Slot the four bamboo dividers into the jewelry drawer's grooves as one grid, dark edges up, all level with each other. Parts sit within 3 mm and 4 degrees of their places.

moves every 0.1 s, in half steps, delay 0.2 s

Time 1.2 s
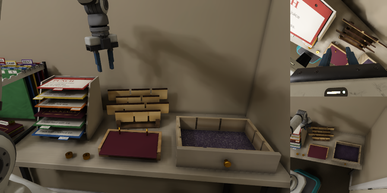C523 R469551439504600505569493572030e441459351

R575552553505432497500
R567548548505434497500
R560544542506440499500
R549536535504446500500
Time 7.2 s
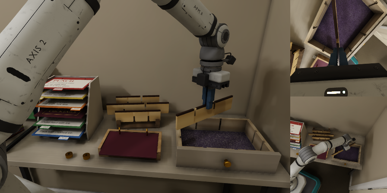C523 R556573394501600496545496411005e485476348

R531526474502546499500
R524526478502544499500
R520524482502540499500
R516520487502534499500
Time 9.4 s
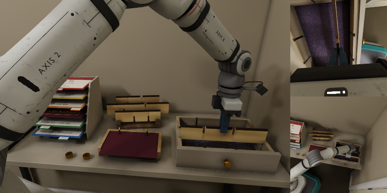C523 R565590386501600501488501401005e495484346

R500534500
R499534498
R499532498
R500530500
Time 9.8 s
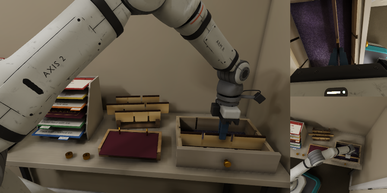C523 R565597386501600501488501401005e497487347

R500520500
R500510500
hold
hold
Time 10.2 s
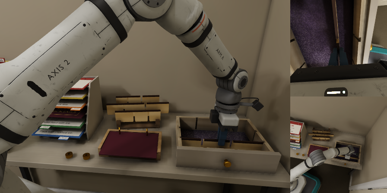C523 R565601386501600501488501401005e499489348

R500502500500500500511
hold
hold
hold
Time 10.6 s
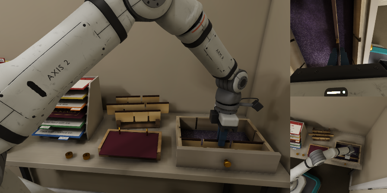C523 R565602386501600501488501401017e499489348

hold
hold
hold
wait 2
R500490500
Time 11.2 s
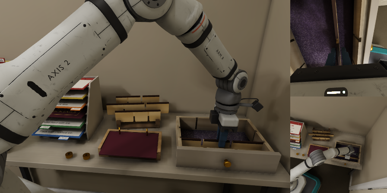C523 R565602386501600501488501401016e499489348

R498480501
R495456503
R485436510
R461420533500498500500
R434418554500496500500
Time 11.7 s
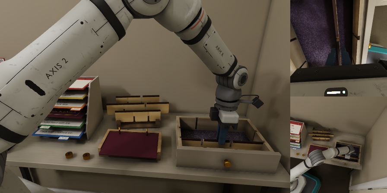C523 R565595386501600501488501401016e495485347

R414420572500496500500
R405428580500496500500
R401448582498494501500
R401470582498494501500
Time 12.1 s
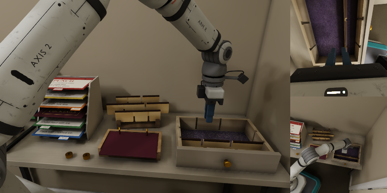C523 R550578399501600501490501400016e482474350

R401488582501494502500
R401496582501494502500
R402500583500494500500
R402500583500494500500
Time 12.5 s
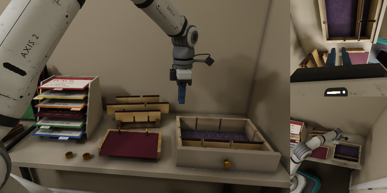C523 R529573416501600500495500400016e471472356

R401500582501494502500
R403500581501496502500
R405500580500496500500
R412500573500496500500
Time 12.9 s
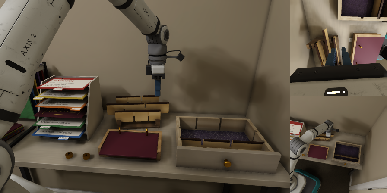C523 R508573434501600500499500400016e462473365

R437500551
R465500528
R488500511
hold
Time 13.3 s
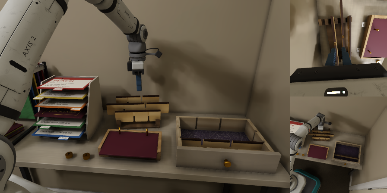C523 R492573448501600500501500400016e456476371

hold
hold
R500498500
hold
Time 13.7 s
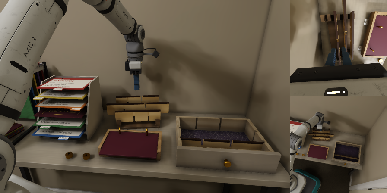C523 R491573449501600500501500400016e456476371

R500498500
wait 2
R500504500
R498510501
R498526501501498502500
R498538501
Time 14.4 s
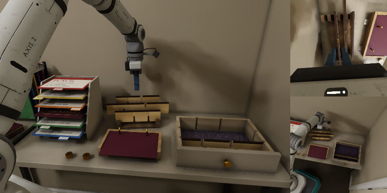C523 R491574449501600500501500400016e456476371

R500544500
R499542498
R500530500
R500518500
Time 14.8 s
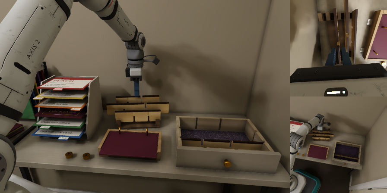C523 R491582449500600501502501400016e458479374

hold
hold
R499498498500500500484
hold
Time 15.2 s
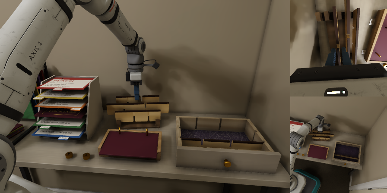C523 R491585449500600501502501400016e458480375

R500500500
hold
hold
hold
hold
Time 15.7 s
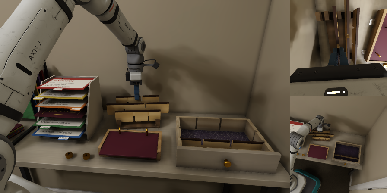C523 R491585449500600501502501400005e458480375

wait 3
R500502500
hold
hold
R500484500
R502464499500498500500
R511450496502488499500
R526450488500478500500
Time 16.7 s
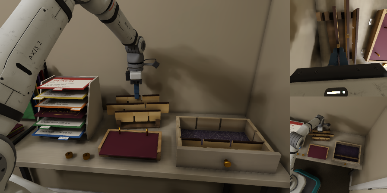C523 R491581449500600501502501400005e458478374

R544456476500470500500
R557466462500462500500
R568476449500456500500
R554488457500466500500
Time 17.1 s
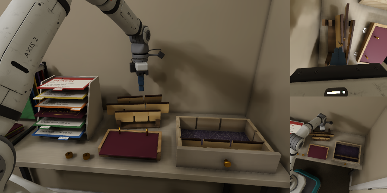C523 R499572444500600501524501403000e460475368

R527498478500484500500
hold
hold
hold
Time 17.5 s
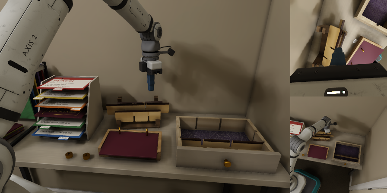C523 R507571438500600501538501408000e463473365

R490506499505504502521
R477514499514510504527
R455528497528522510500
R439540497539534513500
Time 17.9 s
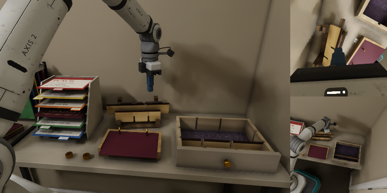C523 R504572438499600506535506407008e462472364

R451534497539542508500
R470520499530540504500
R487508501517530502500
R496502500507516501500
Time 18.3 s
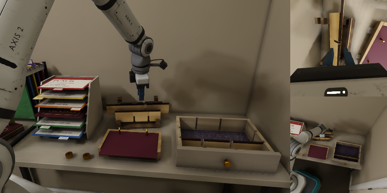C523 R494579438498595532509532406027e458466357

hold
R500500500500502500500
hold
hold
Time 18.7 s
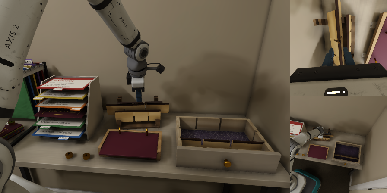C523 R494579438501594535501535406027e457465356

R500502500
R499506503
R499516507
R499524510
R500528512
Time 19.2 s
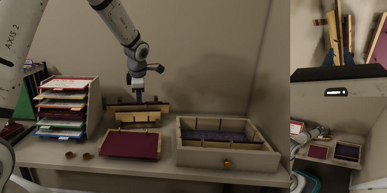C523 R494580439501594535501535406027e457466357

R499528510
R499522507
R500512504
hold
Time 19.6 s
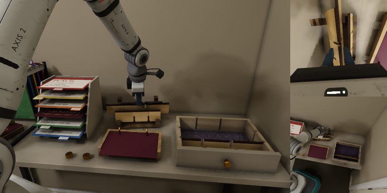C523 R494586441500594535501535406027e459469361

R499498503
R501494506
R500492509500498500496
R500490512
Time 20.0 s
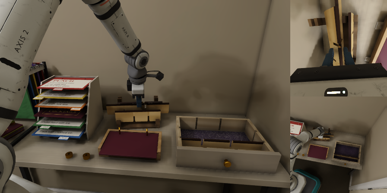C523 R494587442501594535501535406027e459470362

R500488512498500501494
R499490514492500502500
R500494516484500500497
R499498519477500499500
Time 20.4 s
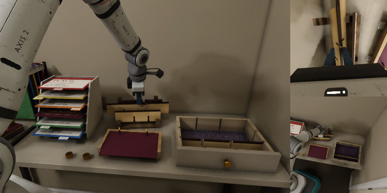C523 R494585444500594534502534406021e459470363

R498502517470500499500
R501506513465500499500
R501508511468500499500
R500506509478500498500
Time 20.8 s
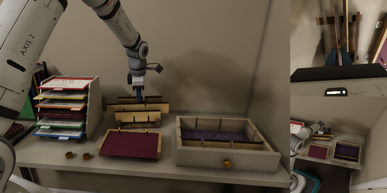C523 R494585448500599515502515401018e459476371

R500502504488500500497
R500500500496500500497
R500500500498500501497
R500500500500500500500
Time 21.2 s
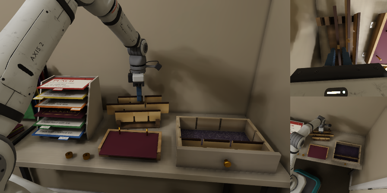C523 R494586449501600501502501400016e460481375

R500500500500500500485
hold
hold
hold
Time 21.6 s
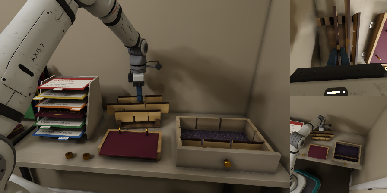C523 R494586449500600500502500400006e460481376

hold
hold
hold
hold
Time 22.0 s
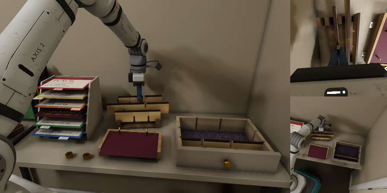C523 R494586449500600500502500400005e460481376

hold
hold
hold
hold
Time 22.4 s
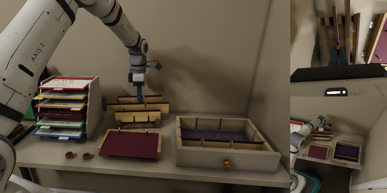C523 R494586449500600500502500400005e460481376

hold
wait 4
R500492500
R500480500
R501458497500498500500
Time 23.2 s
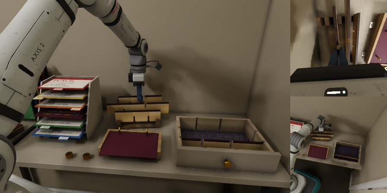C523 R494586449500600500502500400005e460481375

R506440494500494500500
R526442477500480500500
R549456457500462500500
R573476437500444500500
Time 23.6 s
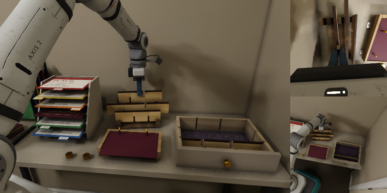C523 R496575447501600501509500400005e459477371

R585490426500432500500
R593500419501428502500
R594500418501426502500
R594500418500426500500
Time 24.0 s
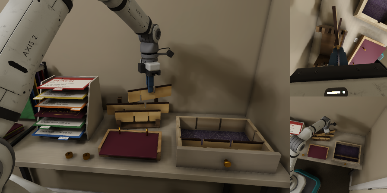C523 R510572434500600501546501411005e466473363

R593502419499426498500
R593512419500426500500
R593526419500428500500
R590542423502440499500
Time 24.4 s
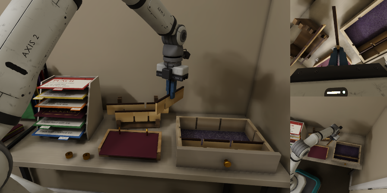C523 R530573417499600501585501448005e475473355

R579550432502454499500
R555542451499472498500
R530526472
R512510489499498498500
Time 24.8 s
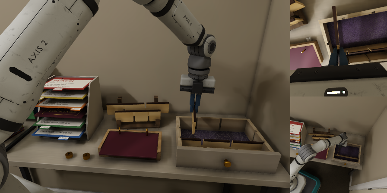C523 R548582401498600501599502485005e485478351

hold
hold
hold
hold
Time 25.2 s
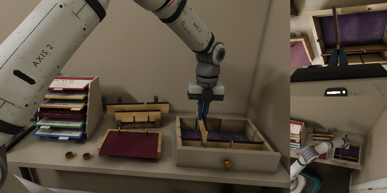C523 R551584399499600501599501487005e486479351

R500500500500500500505
R502504499
R502510499501500497500
R501516497
R499518498
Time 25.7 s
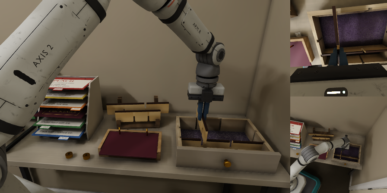C523 R551585399500600501599500487005e487479351

R500520500
R500522500
R500524500
R500528500
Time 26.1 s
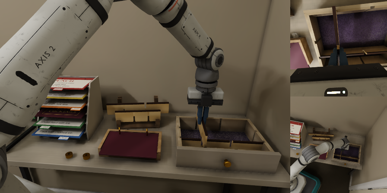C523 R551590399501600501599500487005e488480352

R500532500
R500534500
R500534500
R499532498
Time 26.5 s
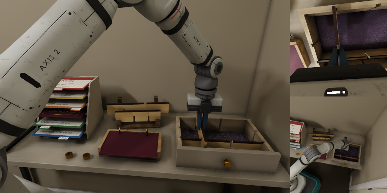C523 R551596399500600501599500487005e490483354

R499530498
R500520500
R500510500
hold
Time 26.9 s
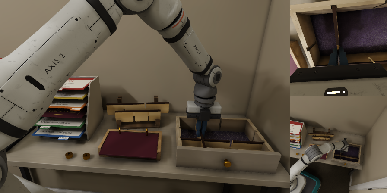C523 R551602399501600501599500487005e492486355

hold
R498502501500500500511
hold
hold
hold
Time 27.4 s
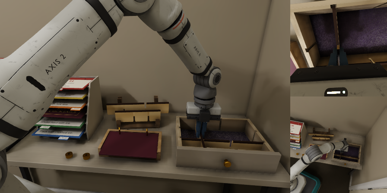C523 R551603399501600501599499487010e492486355

hold
hold
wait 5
R502488499500498500500
R502476499
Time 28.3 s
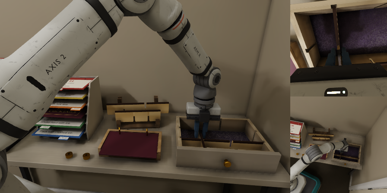C523 R551603399501600501599499487016e492486355

R500464500500502500500
R495460503500510500500
R480458513500520500500
R465458524500530500500
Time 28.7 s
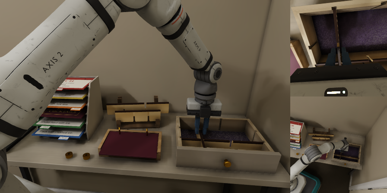C523 R551596399501600501599499485016e490483354

R450456537500538500500
R436458546500546500500
R422464554498552501500
R415466561498554501500
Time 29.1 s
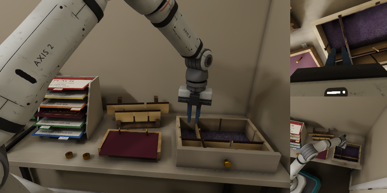C523 R541587406501600501591499459016e482477355

R409470566500556500500
R406474565500556500500
R408480564500554500500
R411484563500554500500
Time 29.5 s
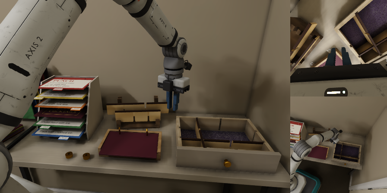C523 R522581420501600500568499427016e471473359

R416490560500552500500
R424494553500548500500
R435498545501542502500
R445500537501540502500
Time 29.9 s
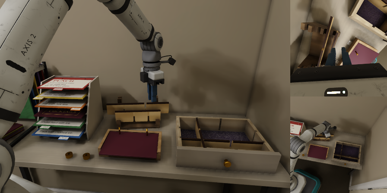C523 R504579433501600499536499407016e462473364

R457500530500536500500
R466500525500530500500
R476502518500524500500
R485502510501518502500
